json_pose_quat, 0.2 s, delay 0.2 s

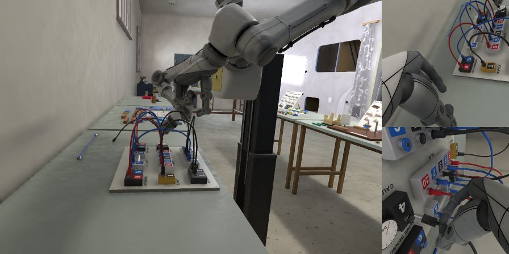R 375 -79 111, 79 1 -62, -4 100 -4, 0, tips 18 43 122, 23 57 125, 7 49 67, -11 47 60. L 312 540 304, 0 0 -100, -71 70 0, 12, tips 16 -30 122, 18 -71 124, 7 -47 80, -11 -43 71. Base. Camera 418 1174 400, -16 -97 -20, -99 15 5
{"right": {"position": [0.375, -0.079, 0.111], "rotation": [0.436, -0.024, 0.900, -0.008], "gripper": 0.000, "thumb": [0.018, 0.043, 0.122], "index": [0.023, 0.057, 0.125], "middle": [0.007, 0.049, 0.067], "ring": [-0.011, 0.047, 0.060]}, "left": {"position": [0.312, 0.540, 0.304], "rotation": [0.000, -0.385, 0.923, -0.001], "gripper": 0.012, "thumb": [0.016, -0.030, 0.122], "index": [0.018, -0.071, 0.124], "middle": [0.007, -0.047, 0.080], "ring": [-0.011, -0.043, 0.071]}, "base": [0.000, 0.000, 0.000]}

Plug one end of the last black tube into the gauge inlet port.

{"right": {"position": [0.378, -0.081, 0.110], "rotation": [0.483, -0.013, 0.875, 0.012], "gripper": 0.001, "thumb": [0.019, 0.054, 0.117], "index": [0.022, 0.043, 0.117]}, "left": {"gripper": 0.013, "thumb": [0.017, -0.030, 0.122], "index": [0.017, -0.071, 0.123]}}
